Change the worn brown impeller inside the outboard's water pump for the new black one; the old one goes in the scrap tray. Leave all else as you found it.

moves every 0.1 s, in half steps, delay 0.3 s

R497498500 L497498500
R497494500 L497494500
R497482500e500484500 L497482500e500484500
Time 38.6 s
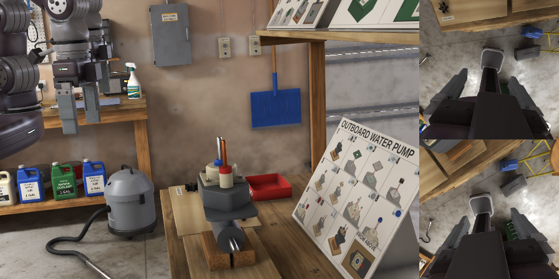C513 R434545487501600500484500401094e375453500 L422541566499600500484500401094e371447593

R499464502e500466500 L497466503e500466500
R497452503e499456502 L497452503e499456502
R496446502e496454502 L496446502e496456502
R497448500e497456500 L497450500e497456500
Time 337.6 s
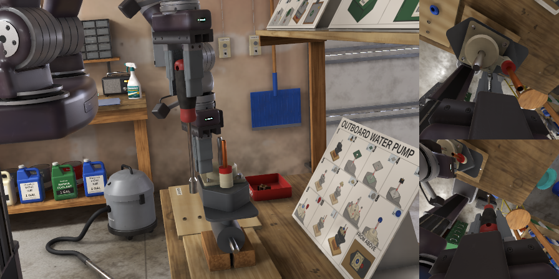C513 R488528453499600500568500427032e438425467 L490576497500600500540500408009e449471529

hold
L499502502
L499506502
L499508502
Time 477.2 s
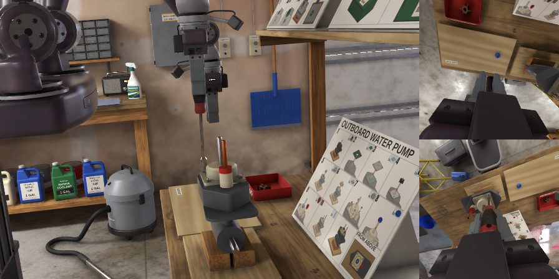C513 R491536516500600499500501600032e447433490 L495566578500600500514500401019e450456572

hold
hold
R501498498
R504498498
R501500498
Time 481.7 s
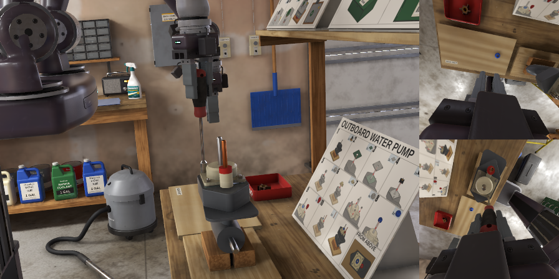C513 R491539516499600499421499439032e448433491 L496566578500600500514500401019e450456572

R500498500503618497500
R499498502500616497500
R499498502500608497500
R500498500501570498500
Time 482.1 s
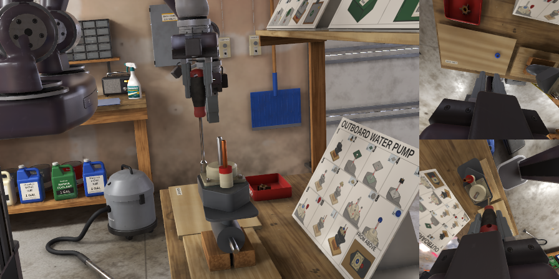C513 R490538516500600500402500519032e447433491 L495566578500600500514500401019e450456572

R498498499
hold
hold
R497498500501500498516
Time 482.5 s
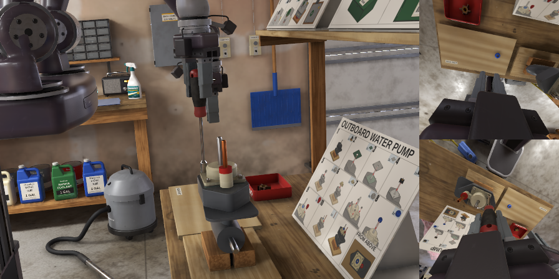C513 R491538516499600499432500573032e448433491 L496566578500600500514500401019e450456572

hold
hold
R498498499500500500500
R498498499500492500500
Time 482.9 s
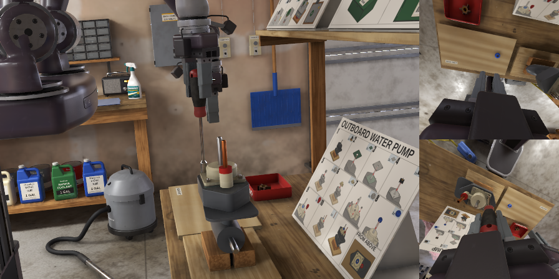C513 R491538516500600500432500573046e447433490 L495566578500600500514500401019e450456572

R498500496500454500500
R498502496500412500500
R498500496500390500500
R497498497502386501500
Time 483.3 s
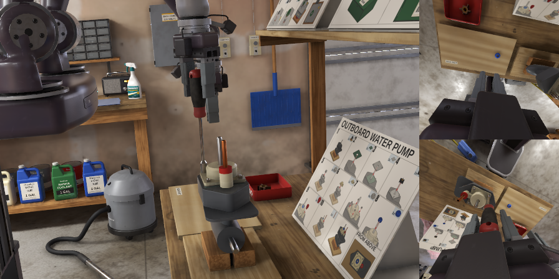C513 R491538516500600500428500569048e447433490 L496566578500600500514500401019e450456572

R497498497502388501500
R498498499502386501500
R497498500502386501500
R497498500502386501500
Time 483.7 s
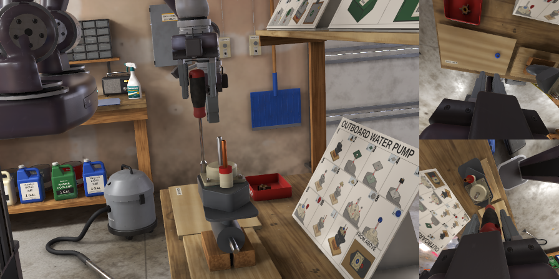C513 R491539515500600500400500498048e447433490 L495566578500600500514500401019e450456572

R498500499500386500500
R498500499500386500500
R496498499502384501500
R496498499502386501500
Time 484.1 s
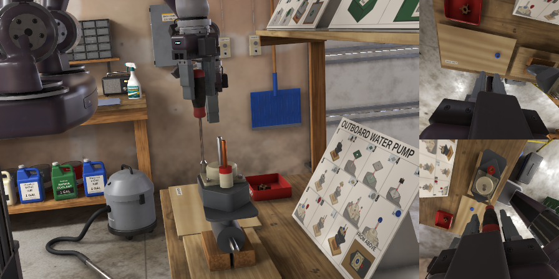C513 R491539516500600500434500425048e447433490 L496566578500600500514500401019e450456572

R498498499500386500500
R498498499500386500500
R498498499502388501500
R497500497502388501500
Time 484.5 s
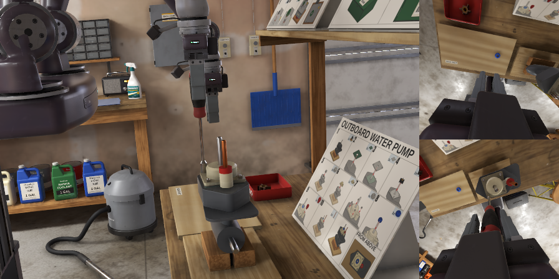C513 R491539516500600501512501401048e447433490 L495566578500600500514500401019e450456572

R497500497500386500500
R497498497500386500500
R497498500500388500500
R497498500500388500500
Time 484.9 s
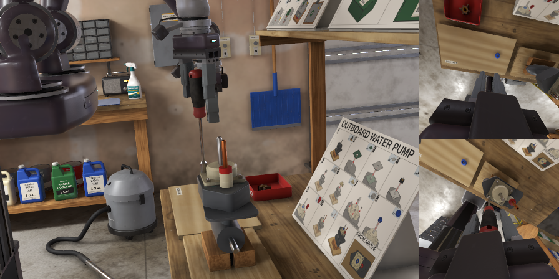C513 R491539515500600501582501442048e448433490 L496566578500600500514500401019e450456572

R498498499500386500500
R498498499500386500500
R498498499500384500500
R497500497502386501500
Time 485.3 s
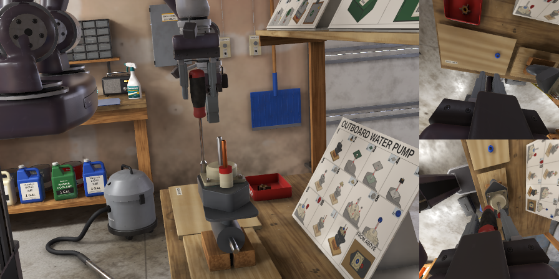C513 R491539516500600500598500521048e448433490 L495566578500600500514500401019e450456572

R497500497502388501500
R498498499500386500500
R498498499500386500500
R498498499502396501460
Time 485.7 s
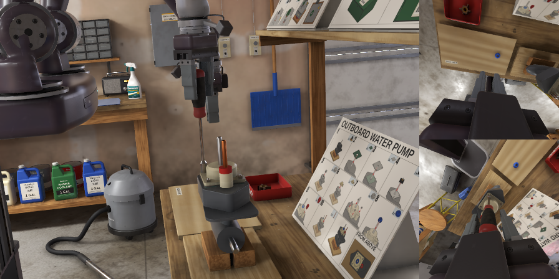C513 R491539515500600500549500587048e448433490 L495566578500600500514500401019e450456572

R498498499502432501460
R497498500500474500463
hold
R497498497501508498500
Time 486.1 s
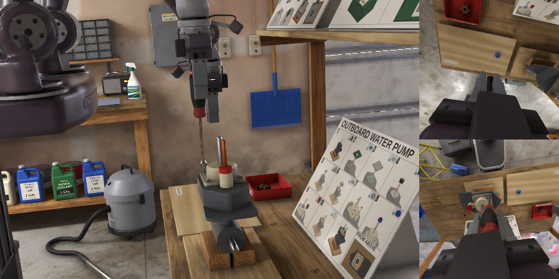C513 R491539515500600500475500597034e448433490 L495566578500600500514500401019e450456572

R497498497501548498500
R498498499500590500500
R498498499498610499500
R497498500498614499500
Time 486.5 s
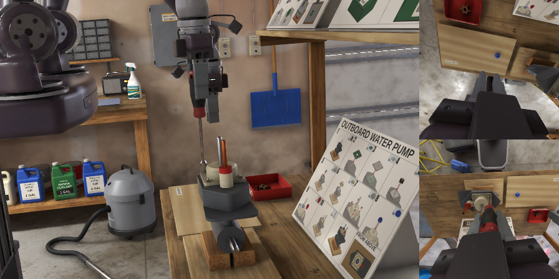C513 R491539515500600500475500597034e447433490 L495566578500600500514500401019e450456572

R497498500498616499500
R498498499500614497500
R498498499501612498500
R498498499500614497500
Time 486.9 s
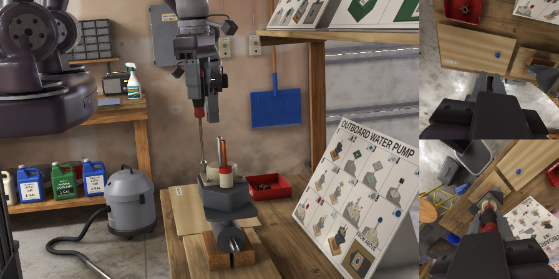C513 R491539515500600499552501585034e448433490 L496566578500600500514500401019e450456572

R500498500498614499500
R500498500498614499500
R498498499500614497500
R498498499500614497500
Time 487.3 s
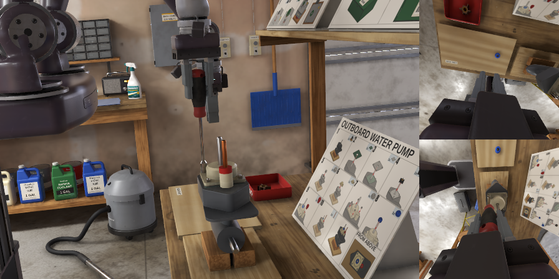C513 R490539515499600500598501519034e448433490 L495566578500600500514500401019e450456572

R498498499500612497500
R498498499500612497500
R498498499500616497500
R500498497500614497500
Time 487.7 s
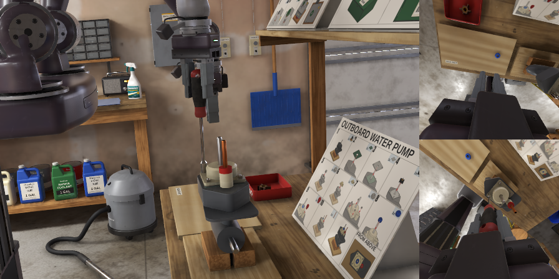C513 R491539516499600500580501441034e448433490 L495566578500600500514500401019e450456572

R500498497498614499500
R498498499498614499500
R498498499497614497500
R498498499497614497500
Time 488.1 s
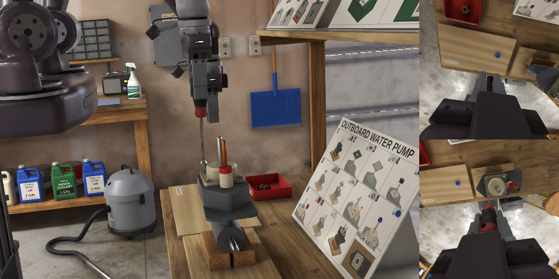C513 R491539516499600501510501400034e448433490 L495566578500600500514500401019e450456572

R498498496500614497500
R498498496500616497500
R497498497498616499500
R498498499498614499500
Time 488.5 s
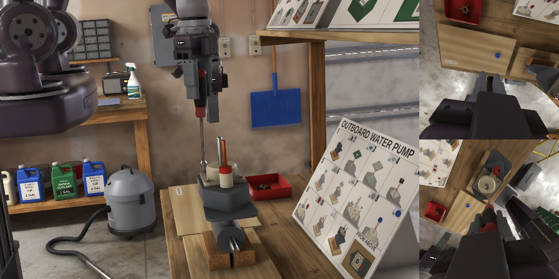C513 R491539516500600500433500426034e448433490 L495566578500600500514500401019e450456572

R498498499498612499500
R498498499498614499500
R497498497498616499500
R497498497498608499500
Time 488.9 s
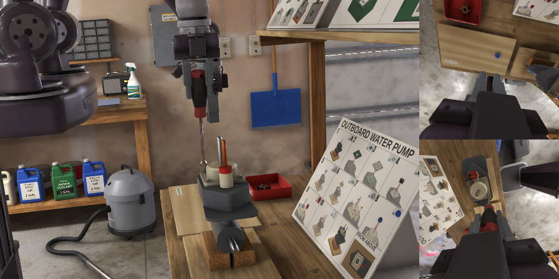C513 R491539516500600501400500500034e447433490 L496566578500600500514500401019e450456572

R497498497498568499500
hold
R498498499500504500500
hold
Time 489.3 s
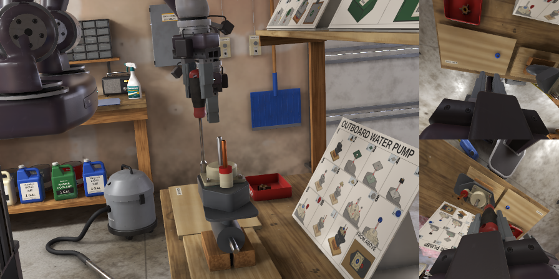C513 R491539515500600500429500570034e447433490 L495566578500600500514500401019e450456572

hold
R498498499498500499514
hold
hold
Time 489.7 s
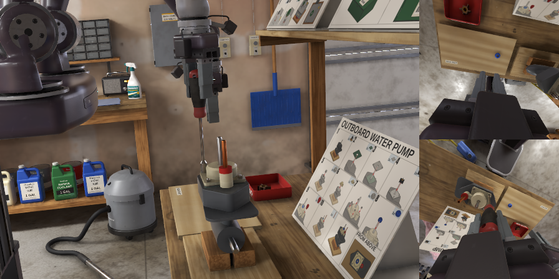C513 R491539515500600500432500574034e447433490 L496566578500600500514500401019e450456572

hold
R496500499500492500500
R496498499502450501500
R497498497502406501500
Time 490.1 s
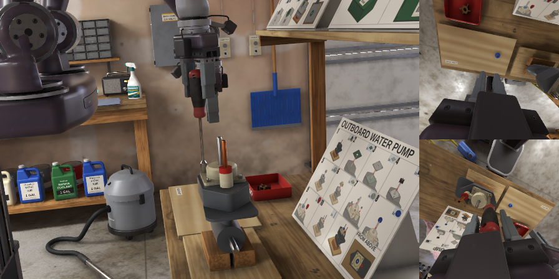C513 R491539515500600499432501574048e447433490 L495566578500600500514500401019e450456572

R498498499502386501500
R498498499500382500500
R498498499500380500500
R497498500502380501500
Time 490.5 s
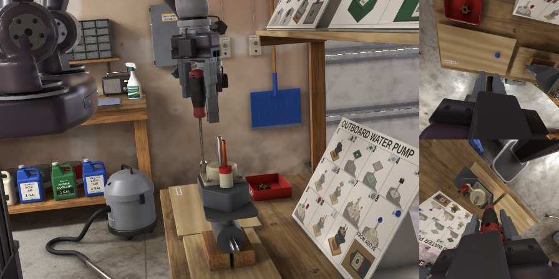C513 R491539515500600500407500536048e447433490 L495566578500600500514500401019e450456572

R497500500502382501500
R497500497502380501500
R497498497502380501500
R498498499502380501500
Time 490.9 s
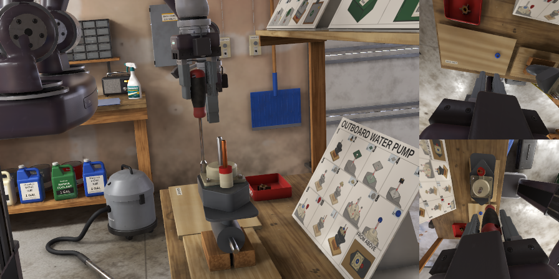C513 R491538516500600500412500452048e447433490 L495566578500600500514500401019e450456572

R498498499500380500500
R496498499500380500500
R496498499500380500500
R498498499500380500500
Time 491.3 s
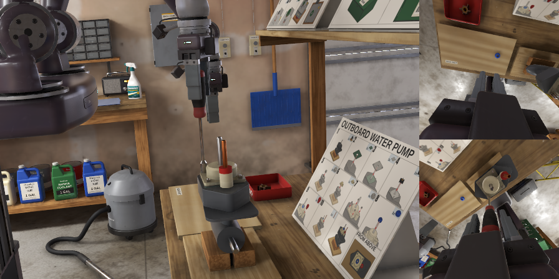C513 R491539515500600501481501402048e447433490 L495566578500600500514500401019e450456572

R498500499500380500500
R498500499500380503500
R497498497500380503500
R498498499500382500500
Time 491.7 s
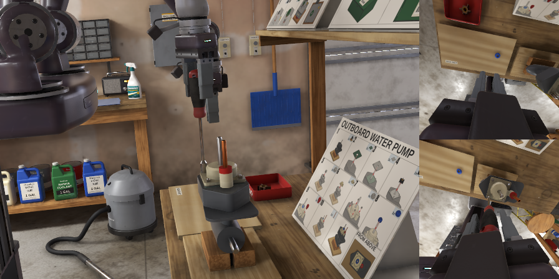C513 R491538515500600500563500422048e447433490 L495566578500600500514500401019e450456572

R497498500501382498500
R496498499500382500500
R497498497500380500500
R498500499502380501500
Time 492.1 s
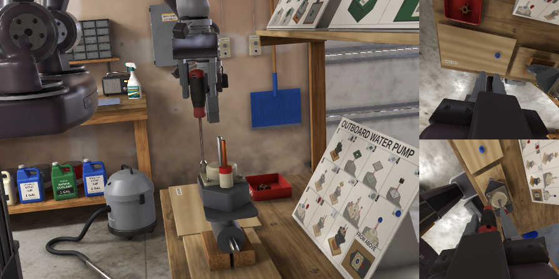C513 R491539515500600500600500498048e448433490 L496566578500600500514500401019e450456572

R498500499502380501500
R498498499500390500460
R498498499500430500460
R498498499500474500464
